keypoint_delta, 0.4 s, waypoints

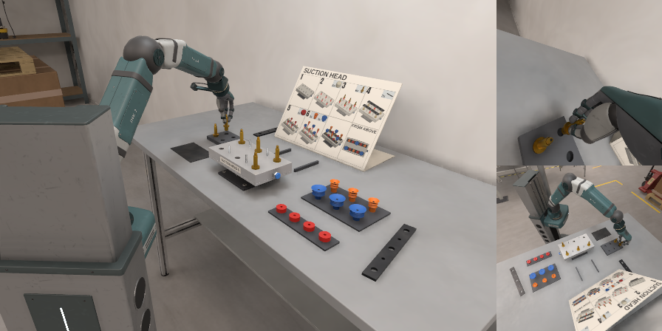R -91 434 1344, 0 100 0, 41 0 91, 3, tips 15 38 124, 24 53 125, 7 58 125. Base. Camera 511, 0 43 90, 100 1 0

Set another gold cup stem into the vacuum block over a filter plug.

R509442445501500504499500495t500505498i499496499m500495498 B500500500
